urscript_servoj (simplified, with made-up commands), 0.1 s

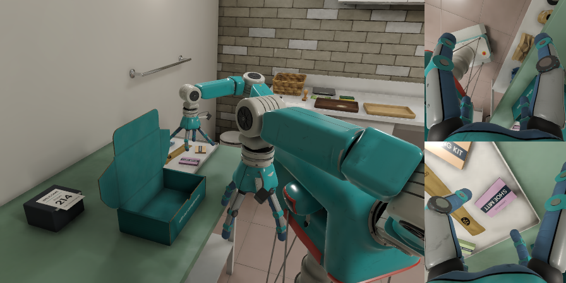R joints 114 115 -105 114 105 -87 -45, 348 -515 89, 0 0 -100, 45 89 0, 81, tips 0 -50 123, 96 0 109, 0 44 123, -96 0 109. L joints 134 68 -89 117 -50 88 104, 350 169 224, 1 0 -100, 87 50 1, 126, tips 0 73 123, 73 0 123, 0 -73 123, -73 0 123. Torso joints 270. Base. Camera 558 637 605, -23 -89 -40, -97 25 2
right: servoj([1.9828, 2.0147, -1.8337, 1.9918, 1.8240, -1.5186, -0.7846])
right: rq_move(90)
right: set_thumb([0.000, -0.050, 0.123])
right: set_index([0.096, 0.000, 0.109])
right: set_middle([0.000, 0.044, 0.123])
right: set_ring([-0.096, 0.000, 0.109])
left: servoj([2.3395, 1.1869, -1.5496, 2.0459, -0.8788, 1.5418, 1.8132])
left: rq_move(0)
left: set_thumb([0.000, 0.073, 0.123])
left: set_index([0.073, 0.000, 0.123])
left: set_middle([0.000, -0.073, 0.123])
left: set_ring([-0.073, 0.000, 0.123])
set_torso([0.270])
set_base([0.000, 0.000, 0.0000])

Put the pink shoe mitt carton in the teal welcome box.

right: servoj([1.9584, 2.0123, -1.8496, 2.0034, 1.8112, -1.4786, -0.7819])
right: rq_move(111)
right: set_thumb([0.000, -0.042, 0.123])
right: set_index([0.097, 0.000, 0.109])
right: set_middle([0.000, 0.041, 0.123])
right: set_ring([-0.097, 0.000, 0.109])
set_base([0.000, 0.000, 0.0001])
